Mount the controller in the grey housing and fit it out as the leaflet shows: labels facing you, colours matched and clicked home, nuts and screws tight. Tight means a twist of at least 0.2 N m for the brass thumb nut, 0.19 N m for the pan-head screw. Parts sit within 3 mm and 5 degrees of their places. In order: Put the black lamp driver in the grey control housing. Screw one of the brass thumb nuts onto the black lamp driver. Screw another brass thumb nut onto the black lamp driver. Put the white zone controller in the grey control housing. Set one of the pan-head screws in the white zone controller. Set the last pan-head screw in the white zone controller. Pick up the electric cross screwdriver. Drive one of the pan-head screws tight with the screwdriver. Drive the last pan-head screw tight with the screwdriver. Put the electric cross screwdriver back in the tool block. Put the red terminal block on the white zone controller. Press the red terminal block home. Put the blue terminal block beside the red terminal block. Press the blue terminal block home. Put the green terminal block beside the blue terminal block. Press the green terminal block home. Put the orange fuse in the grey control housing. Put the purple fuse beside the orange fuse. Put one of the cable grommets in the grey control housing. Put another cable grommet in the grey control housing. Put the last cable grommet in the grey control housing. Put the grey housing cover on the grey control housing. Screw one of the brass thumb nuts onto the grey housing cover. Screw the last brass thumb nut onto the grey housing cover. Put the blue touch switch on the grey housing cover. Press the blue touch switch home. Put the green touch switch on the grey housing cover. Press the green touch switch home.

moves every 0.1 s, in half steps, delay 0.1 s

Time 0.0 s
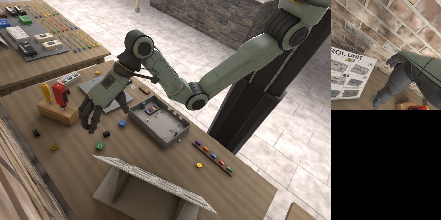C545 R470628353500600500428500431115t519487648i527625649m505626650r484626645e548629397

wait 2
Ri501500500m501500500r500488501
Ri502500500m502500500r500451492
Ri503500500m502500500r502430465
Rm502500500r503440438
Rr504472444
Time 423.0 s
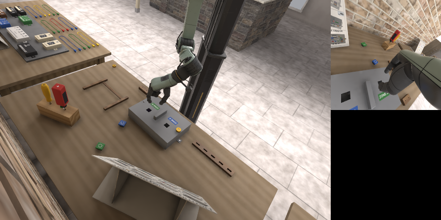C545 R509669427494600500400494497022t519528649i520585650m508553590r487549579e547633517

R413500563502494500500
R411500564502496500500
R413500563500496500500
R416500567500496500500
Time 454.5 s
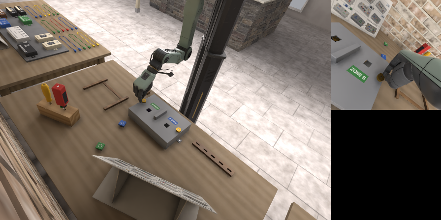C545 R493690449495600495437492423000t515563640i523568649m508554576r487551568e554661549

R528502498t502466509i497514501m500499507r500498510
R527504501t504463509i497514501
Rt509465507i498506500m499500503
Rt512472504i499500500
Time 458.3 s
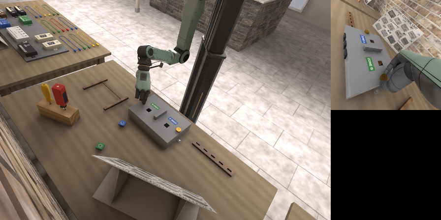C545 R496690448500600493503493400011t519535649i521578650m508552589r487548580e548661540

Rt500499500i500495500
Rt501506498i501494498
Rt502518494i503482494m500500497r500500497
Rt503529490i504474490m500500496r500500496
hold
Rt504529490i504474490m500500496r500500497
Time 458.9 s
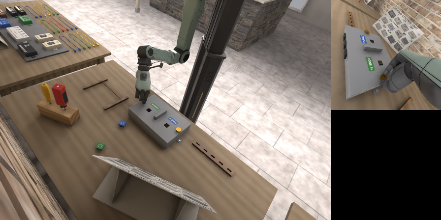C545 R496690448500600493503493400008t519536648i521575650m508552587r487549577e548661540

Rt505531489i505472489m500500496r500500497
Rt505531488i505471488m500500496r500500497
Rt505532488m500500496r500501497
R500500500500508500500t505532487i505470487m500500496r500501497
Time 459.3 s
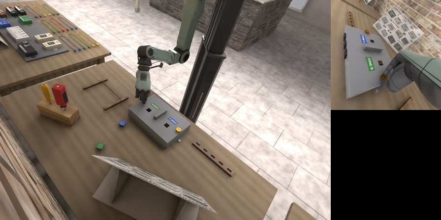C545 R496690448500600493503493400008t518537649i521575650m508553582r487549573e548661540

R500500500498524498500r500501497
R502498502498534498500m500500497r500501497
R506498501500536500500
R506498499500536500500t509531488i494470486m500501498r500501498
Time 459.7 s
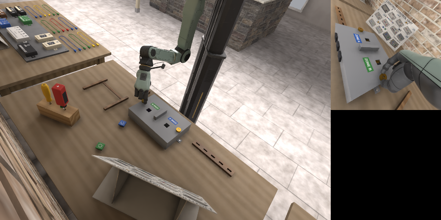C545 R495690448499600493487493401005t517539648i533573650m508553578r487550570e551661543

R504498499500534500500
R502498500498536500500t516530488m500501499r500501499
R496498503498538502500t522531488i504472488
R495496507500538500500
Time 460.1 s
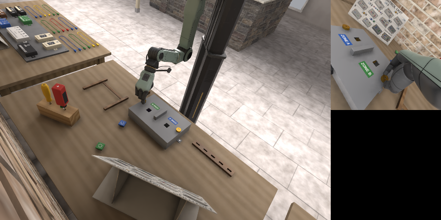C545 R497690447498600494462493408005t506539646i521573649m508554576r487551568e554661547

R497496507500538500500t527532488i505473489
R506498501498530498500t521530488
hold
R511498496500504500500
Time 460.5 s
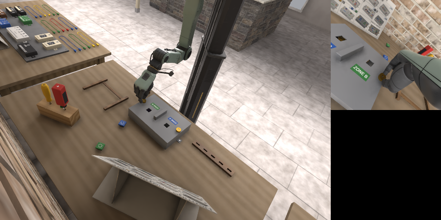C545 R495690449496600494439493421003t514541647i523573649m508554576r487551567e554660550

Rt518528489i503472488
hold
R504500499500500500500t509527489i502471487 B500500500
R505500497
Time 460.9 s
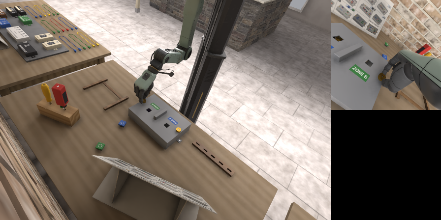C545 R494690449495600494438492422003t515542647i529573650m508554576r487551567e554660550

hold
hold
hold
hold
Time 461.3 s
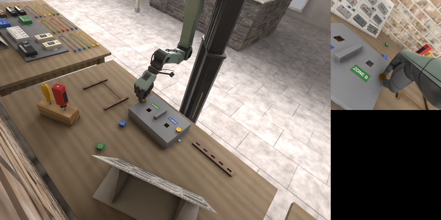C545 R495690449495600494438492422002t512542646i521573649m508554576r487551567e554660550

hold
R502500500
Rt510525490i505471487
hold
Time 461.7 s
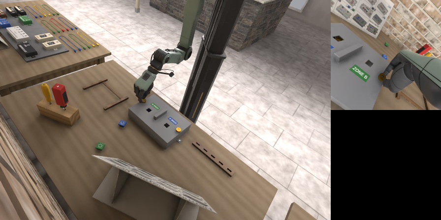C545 R494691449495600494438492422001t512543646i521572649m508554576r487551567e554660550

Rt509522492i505472488
hold
R515500501t506507498
Rt507506498i505476489
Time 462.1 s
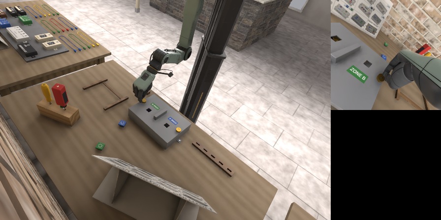C545 R493690448495600494438492422000t515563639i523566648m508554576r487551567e554661549

R509500506t507506497
Rt507505497
Rt506497500i505484494m500500502r500499502
Rt504480505i502502501m500496505r500499506
